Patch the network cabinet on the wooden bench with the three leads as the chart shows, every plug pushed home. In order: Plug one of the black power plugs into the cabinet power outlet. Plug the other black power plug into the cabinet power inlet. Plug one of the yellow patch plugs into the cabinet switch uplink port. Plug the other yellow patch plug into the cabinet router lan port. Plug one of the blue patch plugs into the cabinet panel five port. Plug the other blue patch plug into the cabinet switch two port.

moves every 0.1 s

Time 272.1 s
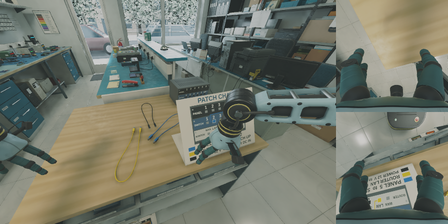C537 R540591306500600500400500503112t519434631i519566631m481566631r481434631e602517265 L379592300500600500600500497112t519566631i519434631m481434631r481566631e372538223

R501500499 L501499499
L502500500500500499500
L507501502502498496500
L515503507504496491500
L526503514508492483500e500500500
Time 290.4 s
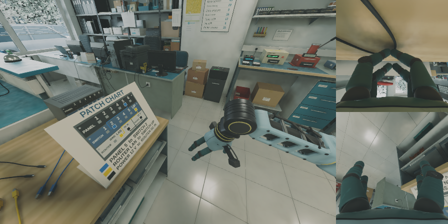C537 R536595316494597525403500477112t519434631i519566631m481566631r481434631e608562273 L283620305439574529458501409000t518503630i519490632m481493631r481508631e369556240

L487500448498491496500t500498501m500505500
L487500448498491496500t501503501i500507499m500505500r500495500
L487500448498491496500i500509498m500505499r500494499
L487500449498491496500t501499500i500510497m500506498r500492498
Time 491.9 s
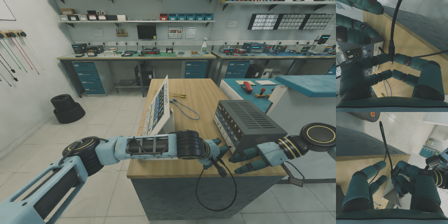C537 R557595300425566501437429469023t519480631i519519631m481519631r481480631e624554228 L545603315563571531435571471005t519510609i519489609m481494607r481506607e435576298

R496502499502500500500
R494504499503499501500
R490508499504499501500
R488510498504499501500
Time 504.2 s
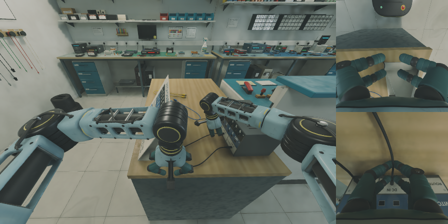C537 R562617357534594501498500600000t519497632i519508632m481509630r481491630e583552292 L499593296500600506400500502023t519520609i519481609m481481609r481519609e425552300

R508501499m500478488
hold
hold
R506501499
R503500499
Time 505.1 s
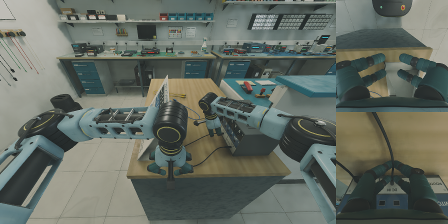C537 R561617357535594500498500600000t519497632i519508632m481509630r481491630e582552292 L498593296500600506400500502023t519520609i519481609m481481609r481519609e424552300

hold
R500499499
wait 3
Ri500473484
Rt500512492i500479488m500483491r500517491
Rt500498497i500495495m500496497r500504497
Rt500486499i500509498m500508500r500492500
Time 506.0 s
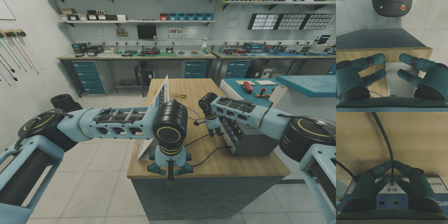C537 R561617357535594500498500600000t519496631i519507632m481509630r481491630e582552292 L498593296500600506400500502023t519520609i519481609m481481609r481519609e424552300

Rt500484500i500513500m500511501r500489501
Rt500486501i500513501m500512502r500489501
Rt500493500i500508501m500507501r500493501
Rt500498500i500503500m500502500r500497500
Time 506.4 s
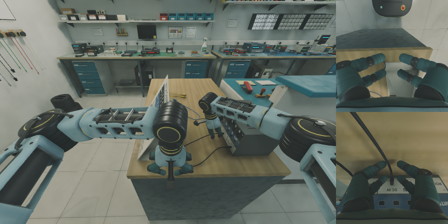C537 R561617357535594500498500600023t519480631i519519631m481520631r481480631e582552292 L498593296500600506400500502023t519520609i519481609m481481609r481519609e424552300

hold
Rr500501500
hold
R499499498
R498497498
R495491499
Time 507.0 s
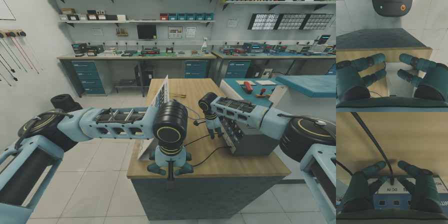C537 R561617357535594500498500600024t519480631i519520631m481520631r481481631e582552292 L498593296500600506400500502023t519520609i519481609m481481609r481519609e424552300

R492483499
R490473497500498500500
R490467493500496501500
R492468485500491502500
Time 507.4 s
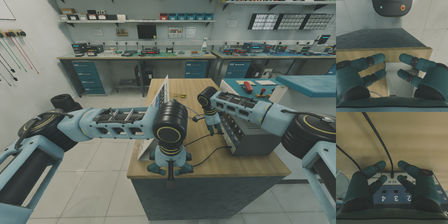C537 R558608356534594502496500600024t519480631i519520631m481520631r481481631e582549292 L498593296500600506400500502023t519520609i519481609m481481609r481519609e424552299

R495474477499486503500
R498482470499481503500
R499488467498479504500
R498491465498478504500e531492479
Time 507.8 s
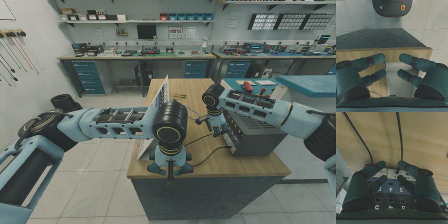C537 R557602347529595508475500597024t519480631i519520631m481520631r481481631e591546287 L498593296500600506400500502023t519520609i519481609m481481609r481519609e424552300

R498492464498477504500e529495479
R497492463497477504500e528497478
R498492463497477504500e526499478
R498492464496477504500e523500479
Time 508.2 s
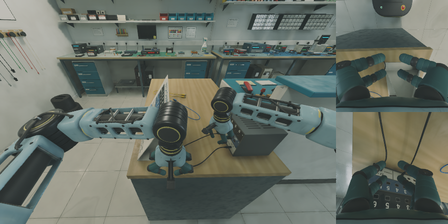C537 R556600336522597513450500587024t519480631i519520631m481520631r481481631e601545280 L498593296500600506400500502023t519520609i519481609m481481609r481519609e424552300

R498492465496477504500e522499478
R498492465496477504500
R497493465496476503500
R497493464496476503500
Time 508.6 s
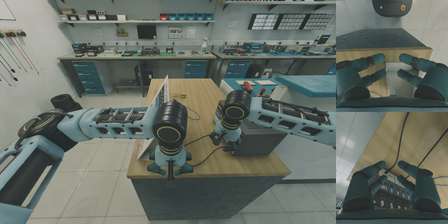C537 R555597325514598515429500570024t519480631i519520631m481520631r481481631e608544272 L498593296500600506400500502023t519520609i519481609m481481609r481519609e424552300

R497492464496477503500
R498492465495477503500
R498492465495477502500
R498492466495477502500
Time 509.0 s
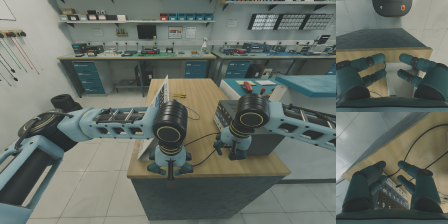C537 R554595313508599514413500549024t519480631i519520631m481520631r481481631e613545265 L498593296500600506400500502023t519520609i519481609m481481609r481519609e424552300

R497493467495478502500
R497494472496482502500
R498496479497486501500
R498497487
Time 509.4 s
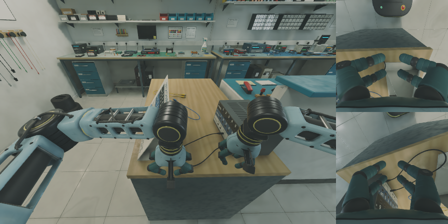C537 R553593305503599511405500530024t519480631i519520631m481520631r481481631e616546260 L498593296500600506400500502023t519520609i519481609m481481609r481519609e424552300

R499498493498496500500
R499499497
hold
hold
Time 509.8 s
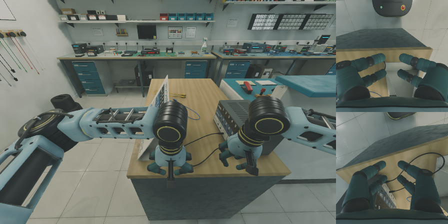C537 R553593304503599510404500528024t519480631i519520631m481520631r481481631e617546259 L498593296500600506400500502023t519520609i519481609m481481609r481519609e424552300

B500501499
B499506495
B497513490
B496522484
